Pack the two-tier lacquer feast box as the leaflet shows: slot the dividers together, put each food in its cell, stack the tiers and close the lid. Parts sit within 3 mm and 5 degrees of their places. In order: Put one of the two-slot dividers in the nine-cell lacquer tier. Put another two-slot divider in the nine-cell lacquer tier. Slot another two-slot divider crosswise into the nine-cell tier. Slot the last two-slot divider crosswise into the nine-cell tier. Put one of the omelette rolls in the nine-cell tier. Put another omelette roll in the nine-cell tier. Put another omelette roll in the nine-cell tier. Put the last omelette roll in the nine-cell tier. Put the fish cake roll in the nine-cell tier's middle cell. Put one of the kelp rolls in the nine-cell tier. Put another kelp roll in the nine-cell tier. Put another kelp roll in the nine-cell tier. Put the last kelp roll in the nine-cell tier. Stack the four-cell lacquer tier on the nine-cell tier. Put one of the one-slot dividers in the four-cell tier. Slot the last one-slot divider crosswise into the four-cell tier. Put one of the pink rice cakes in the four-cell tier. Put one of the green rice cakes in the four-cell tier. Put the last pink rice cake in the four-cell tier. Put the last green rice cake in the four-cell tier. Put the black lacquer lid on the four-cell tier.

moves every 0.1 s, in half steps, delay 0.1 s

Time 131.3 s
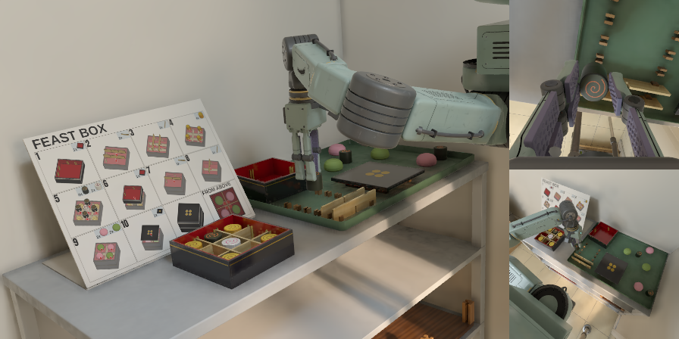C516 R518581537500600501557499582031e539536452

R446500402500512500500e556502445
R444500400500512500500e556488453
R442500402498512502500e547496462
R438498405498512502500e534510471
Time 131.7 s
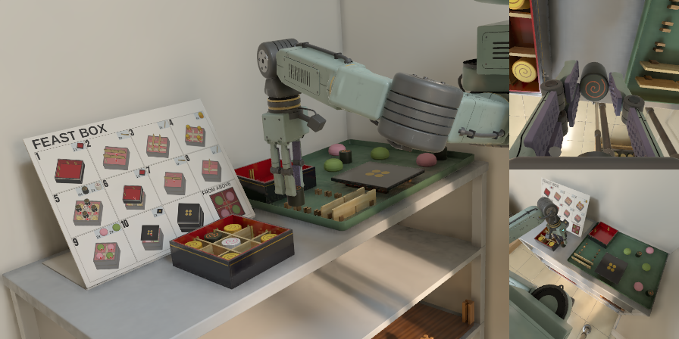C516 R507581516501600501564499577031e551535440

R434502407498512500500e520518480
R435502413498512500500e515510487
R438502425500510500500e512488495
R443502437500510502500e510476499
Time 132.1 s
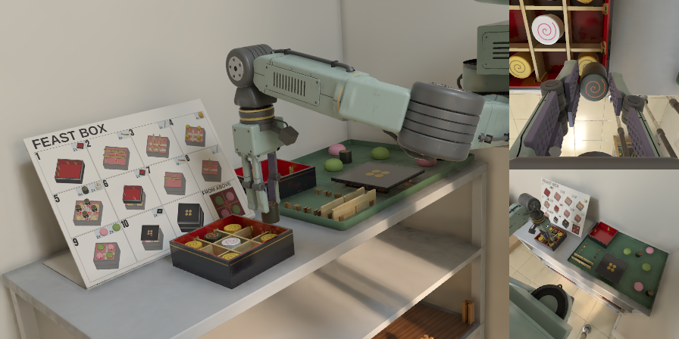C516 R493581497501600500571499571031e556538435

R458506453498508502500
R469512466
R483510485
hold
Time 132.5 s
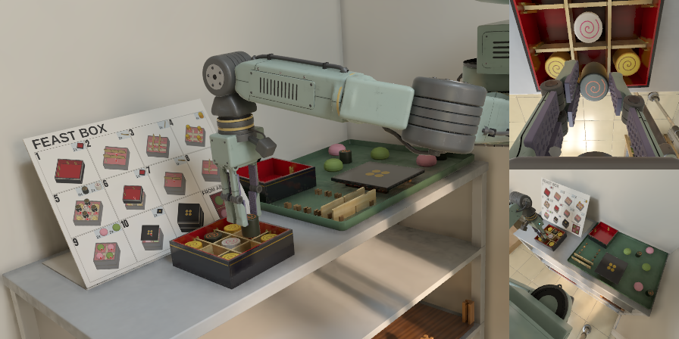C516 R485583487501600500574499568031e557536435

hold
R502498502500502500500
R500500500
R500500500500500500500
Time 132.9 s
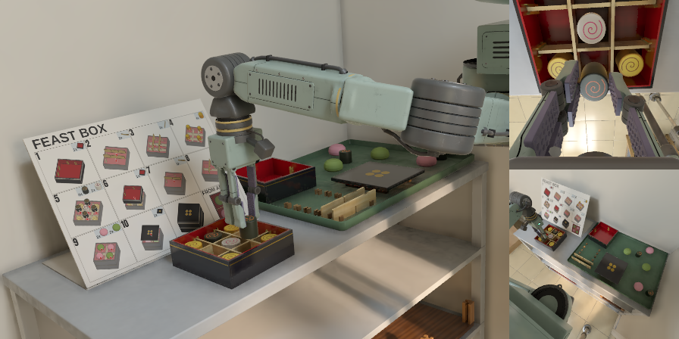C516 R485583487500600500574500567031e557536435

R500502500
R502516502
R502532502
R502546500500502502500e503518494
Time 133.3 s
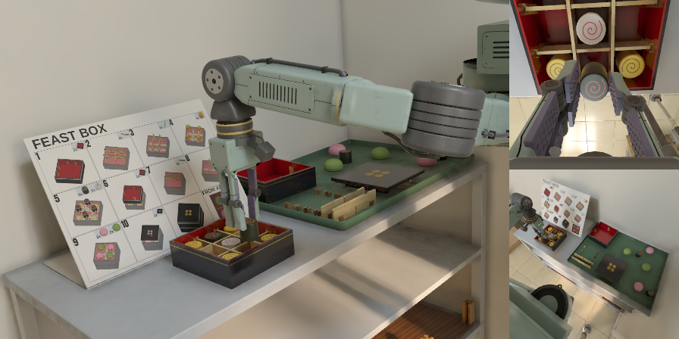C516 R485585488500600500574500567031e557537435

R500548500
R500542500500500500500
R500530500500500500504
R500516500
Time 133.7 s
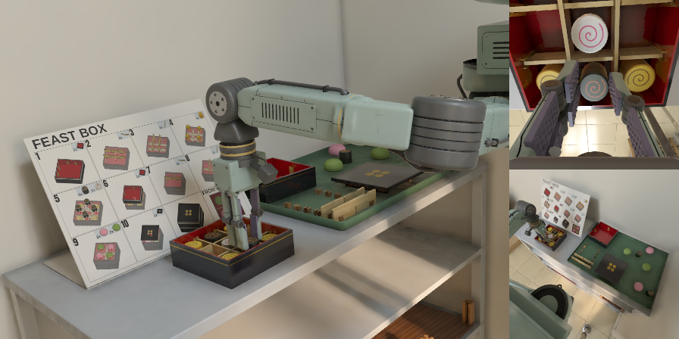C516 R485595488500600500574500567031e557541434

hold
R500500500
hold
hold
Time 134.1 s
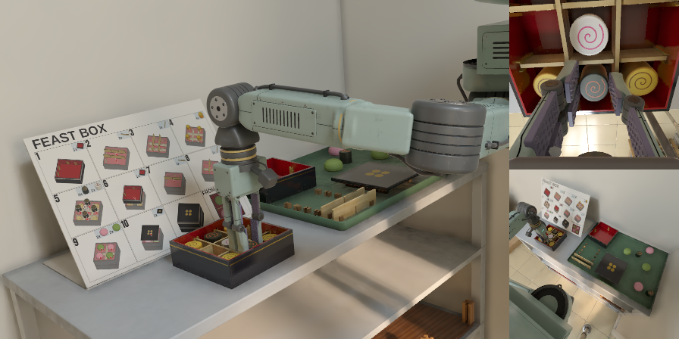C516 R485596488500600500575500567032e557543433

hold
hold
R500480500
R502462504500500500510
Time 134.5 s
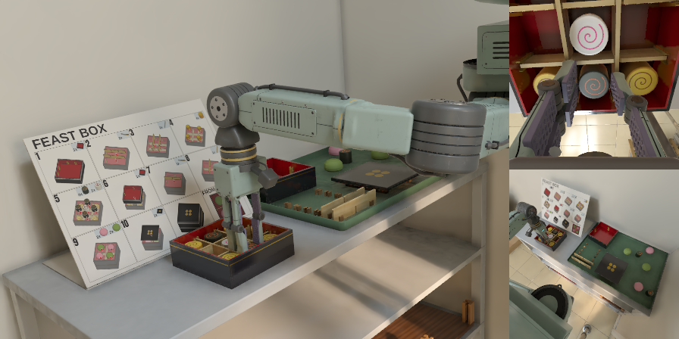C516 R485596487500600500574500567036e557543433

R520456522500508500500e502474504
R542460545502516500500e506476501
R561472563502522500500e508480499
R570482574502524500500
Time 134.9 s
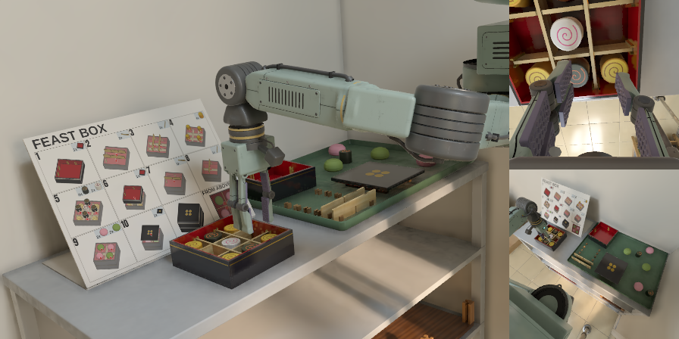C516 R491587494499600501579500561046e558538434

R577492582502526500500
R575496582502526500500e489496509
R577498584502526500500e483492513
R579498584502526500500e477492518
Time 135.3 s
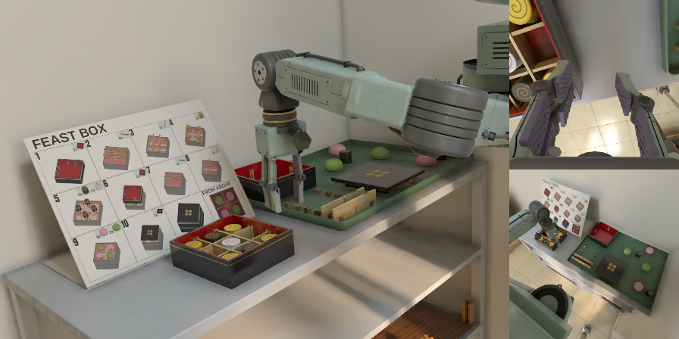C516 R506585510499600501589501546046e557537435

R579500584502526500500e472492522
R579500584504526500500e466494529
R577500584504526498500e459492538
R577498584502526498500e451490544
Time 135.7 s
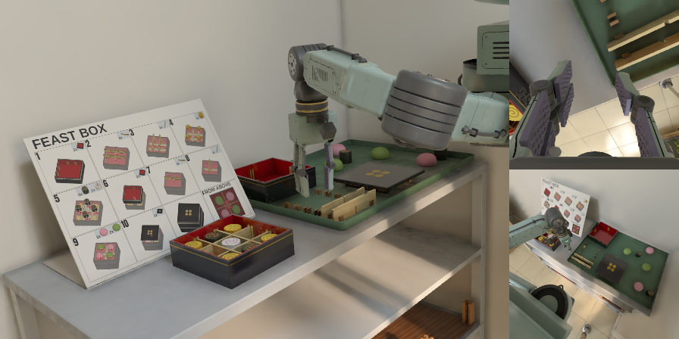C516 R523585528498600503596501528046e552534439

R577500584502526498500e448486552
R577500584504526500500e449484560
R577500582504526500500e448484571
R579498584504526500500e446480581
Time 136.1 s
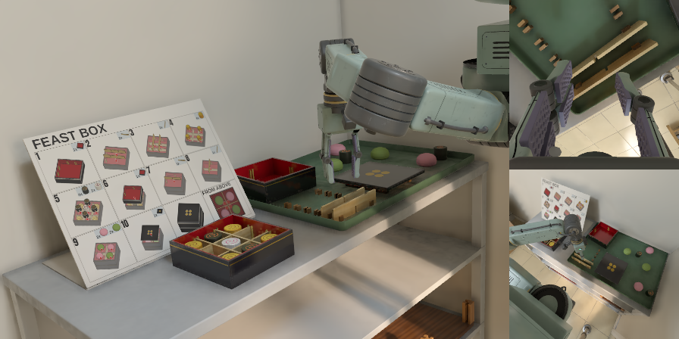C516 R539585545499600504599501510046e542531450

R579498584502526498500e447476589
R577498584502526498500e450476598
R577500584504526498500e457478608
R577500584504526498500e454502618
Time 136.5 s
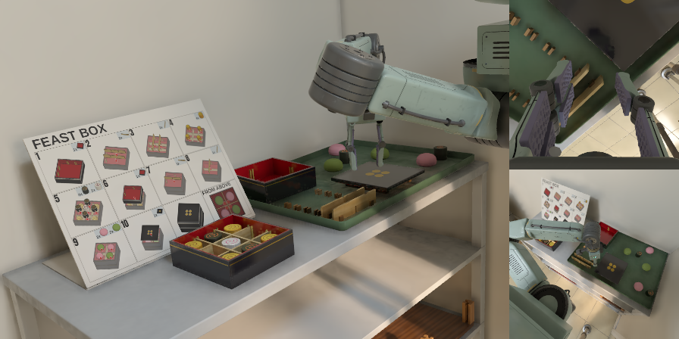C516 R555585562500600505600500491046e531526469

R577500582504526498500e456518626
R577500582504526500500e469510629
R575498580502524500500e486492626
R577498582502526498500e498488627
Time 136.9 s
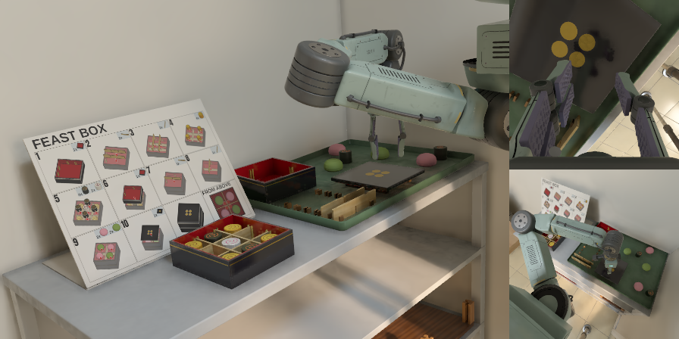C516 R571585579502600506596500473046e522526495

R577498584504526498500e503508630
R577500584504526498500e505526632
R577500582504524498500e516524625
R577500582502526500500e530506618
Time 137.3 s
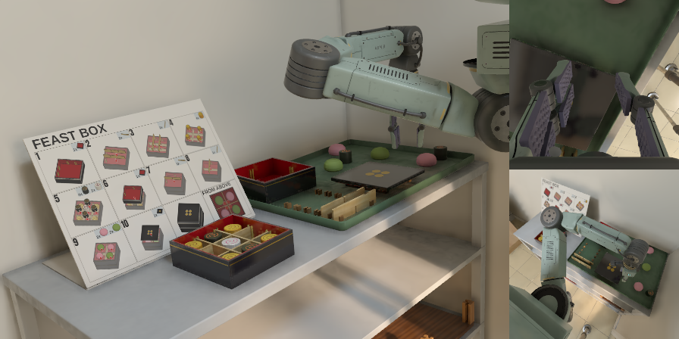C516 R587584596504600507589499455046e522527523

R579500582504526500500e541500613
R577502582504526498500e547502605
R575506582504524498500e548508596
R571512578502524498500e552512590
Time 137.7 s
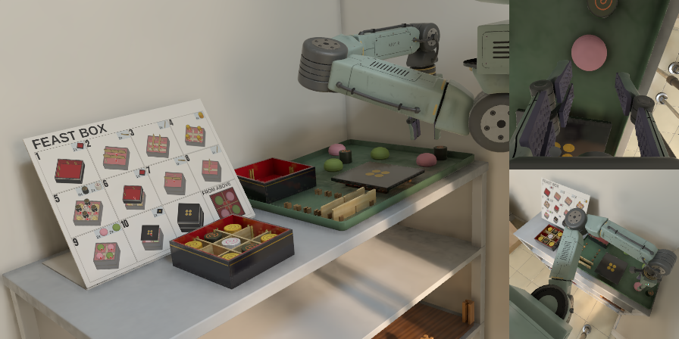C516 R603585613506600507580499439046e530528547

R559522563502522500500e544516573
R542530547504518500500e530520550
R522532526e512522525
R505528510e500514506
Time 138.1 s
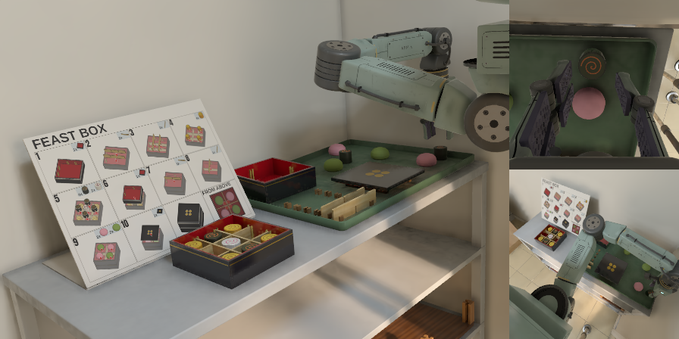C516 R615590625507600507570500429046e540531563

R498516500
R498506500
hold
hold
R496510498
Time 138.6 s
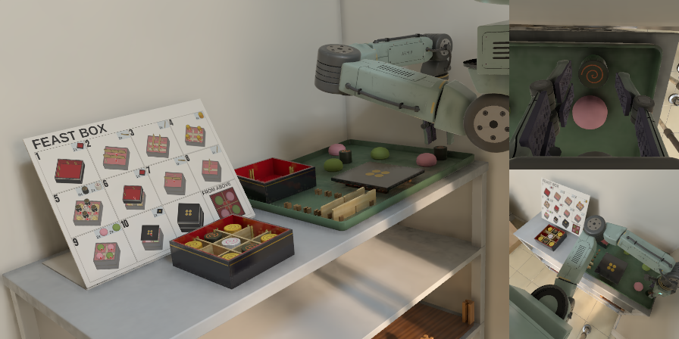C516 R615593626508599507570500429046e540533564

R494522497500502500500
R494526497
R498520498
R498510500
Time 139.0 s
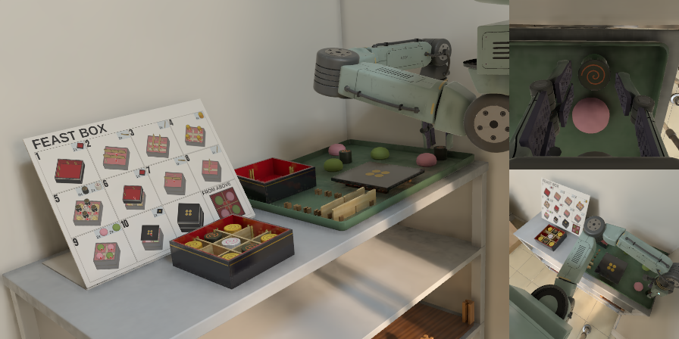C516 R614596625508599507569500428046e539535564

R500504500
hold
R500500500500500500487
hold
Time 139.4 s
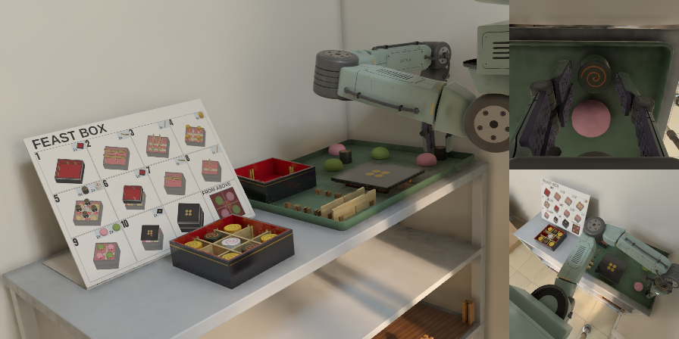C516 R614598625508599507569500428046e539536564

hold
hold
hold
hold
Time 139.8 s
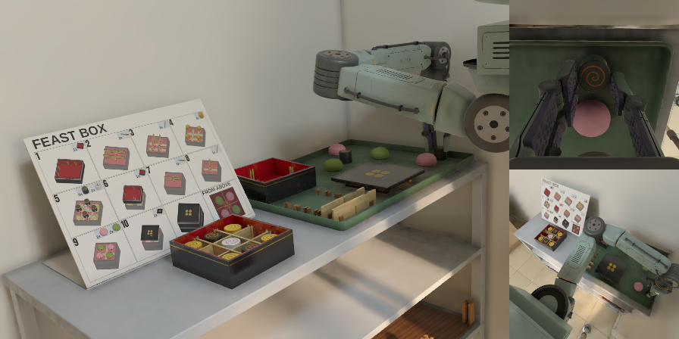C516 R614597625508599507569500428034e539536564

hold
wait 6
R500486498
R500474498
R500478500
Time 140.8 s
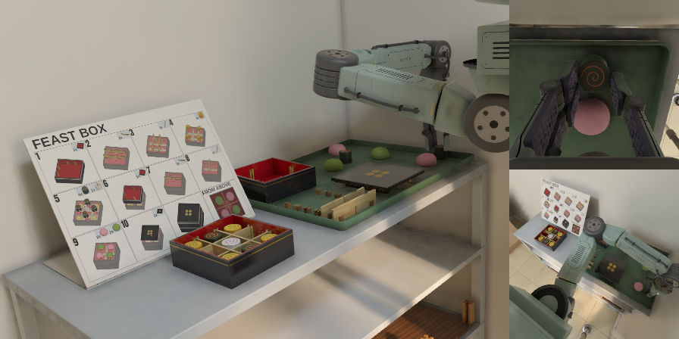C516 R614596625508599507569500428033e539535564

R500492500
hold
hold
R498478496e500484494
R491456491e497476486
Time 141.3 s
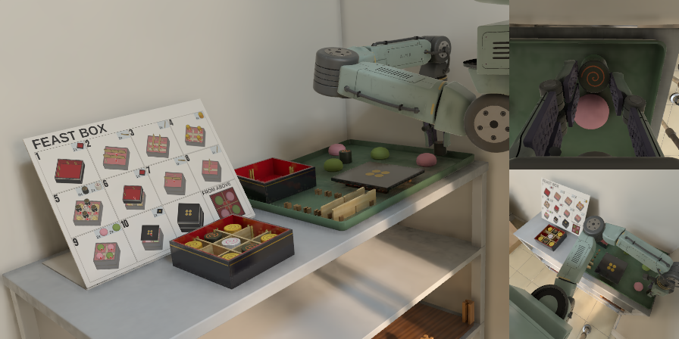C516 R614594625508599507569500428033e539534564

R474440476498498500500e485470467
R457440459e474474450
R437450443e460480429
R426464430498500502500e451490414
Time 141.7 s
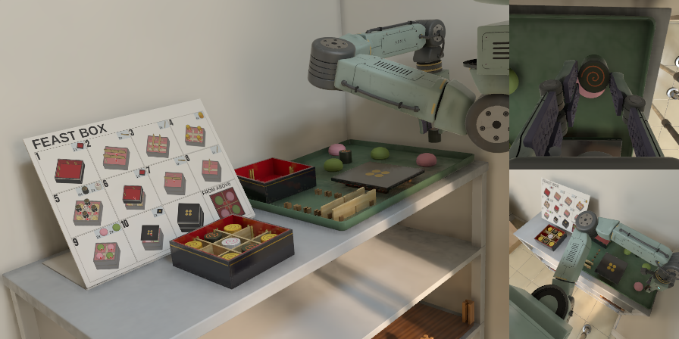C516 R607582619508599507570500429033e536529557

R418478425e450500404
R415488421498498502500e451512398
R413496421e457516391
R417500423496498500500e465518393
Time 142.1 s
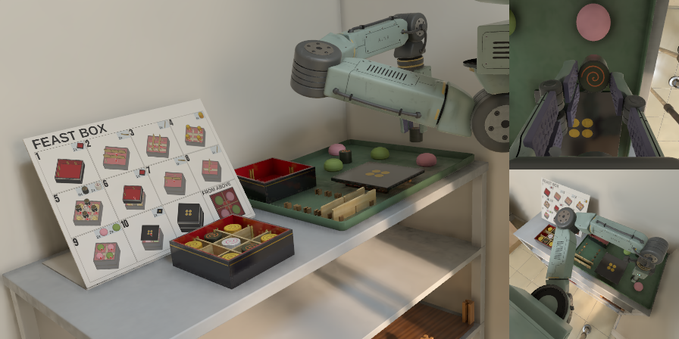C516 R591578603506600507571500429033e526529537

R417500421e471524388
R413500419496500502500e476528384
R413500419e486528385
R415500423496498502500e495528390
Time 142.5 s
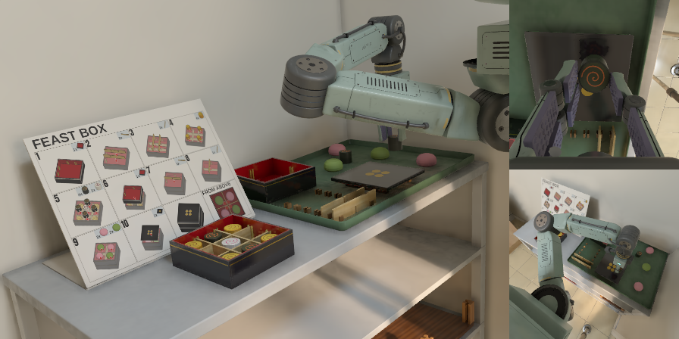C516 R573578586506600505571500430033e519534513

R415502421e505524385
R413502421e520502376
R415500421498500502500e528498383
R415500421496498502500e535496387
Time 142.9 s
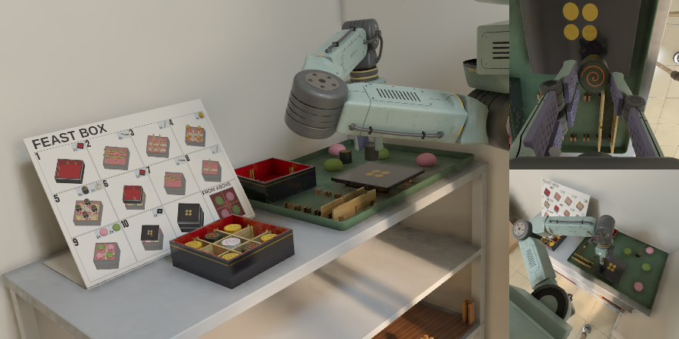C516 R555578570505600504572500431033e520538488

R417500423e542492396
R415500421498498502500e552482399
R415500421498498504500e555482409
R415500423e550492426
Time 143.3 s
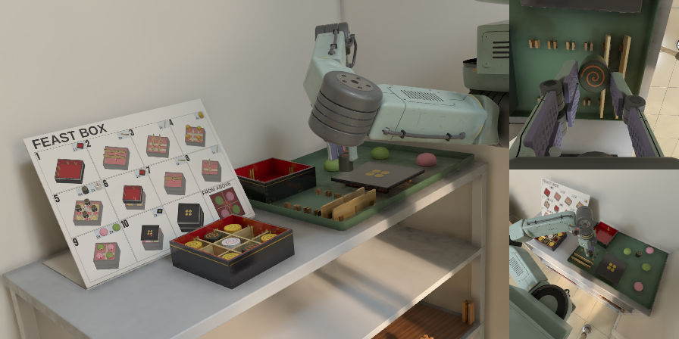C516 R538578553504600503573500431033e529537465

R415500423e553484433
R415500421498498502500e549486442
R417498423496498502500e536502455
R417500423e535496463
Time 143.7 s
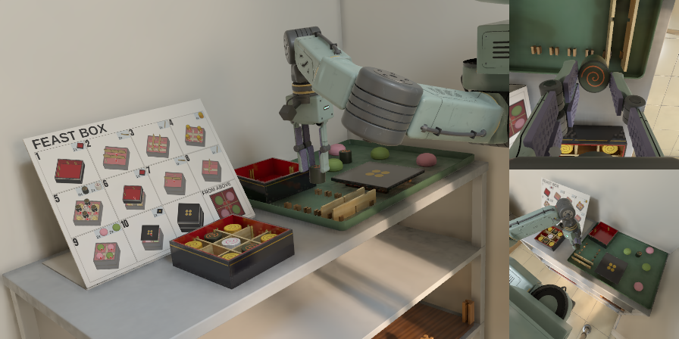C516 R521578537503600503574500432033e540534451

R415500421498498502500e539482467
R417500423498498504500e530486475
R415502421e520502480
R418506425496498502500e509512487
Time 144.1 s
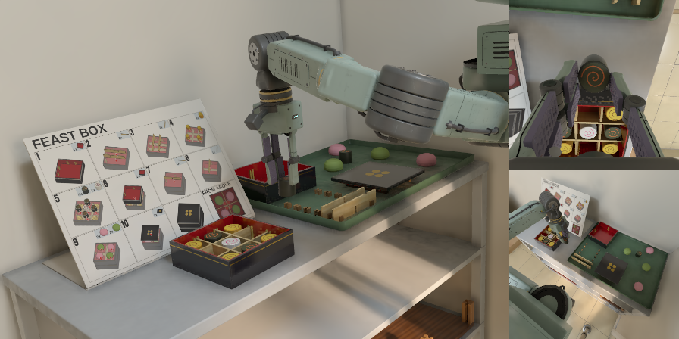C516 R503578520502600501574500433033e547533444

R426512432e503516492
R437516443e501514494
R455520460498500502500
R470522472
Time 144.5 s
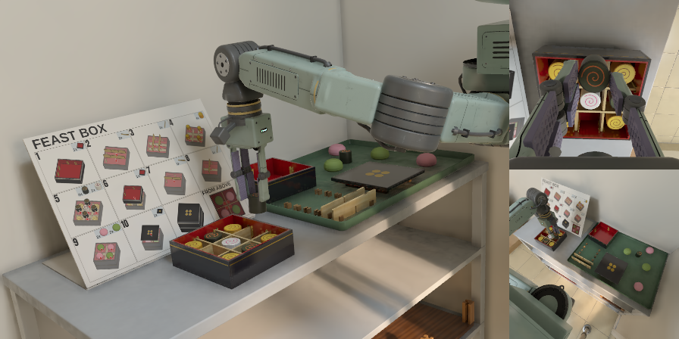C516 R488580506502600500575499434033e548536442

R485516489
hold
R500500502500500502500
hold
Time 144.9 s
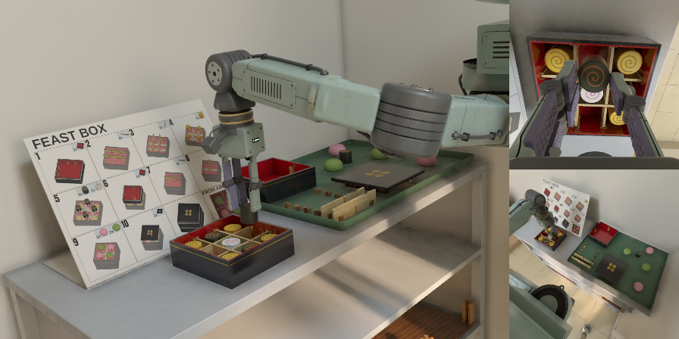C516 R486583504501600500575499433033e548538441

hold
R500516502
R500534502
R500546502e501520494
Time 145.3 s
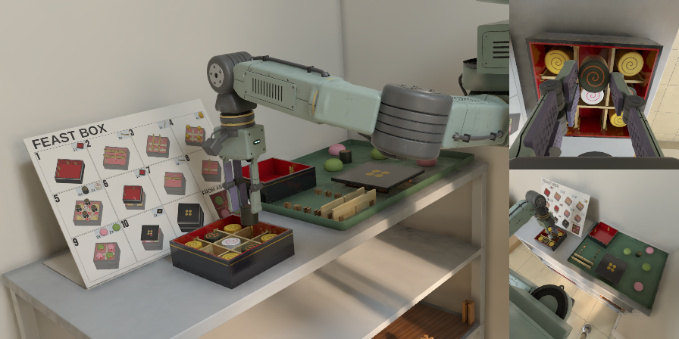C516 R486585504500600500575500433033e548539441

R500548500e503516494
R500542500e500520496
R500532500500500502503e502516496
R500516502e502506498
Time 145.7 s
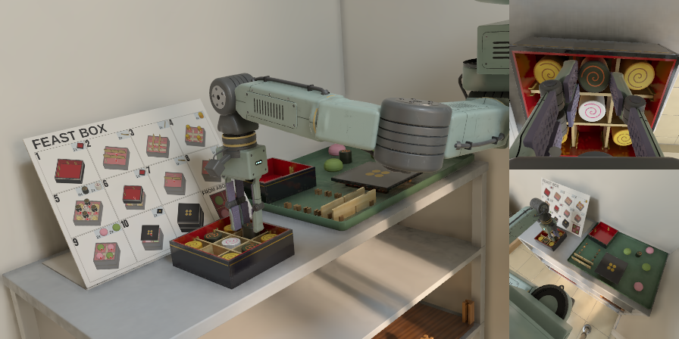C516 R486594504500600500575500433033e548543440

Re500502500
hold
hold
hold
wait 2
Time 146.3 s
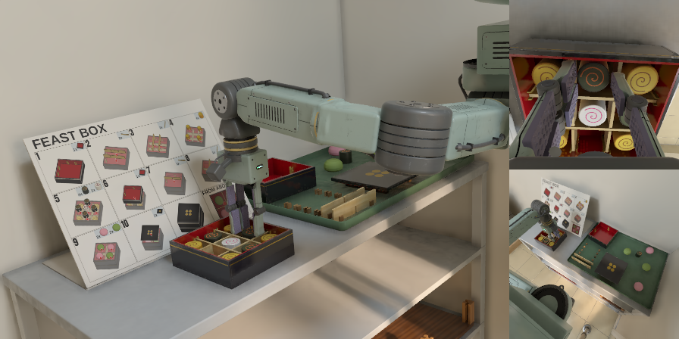C516 R486596504500600500575500433036e548544440

R500480498
R502462504500500500510
R514454529
R529460558e484472521
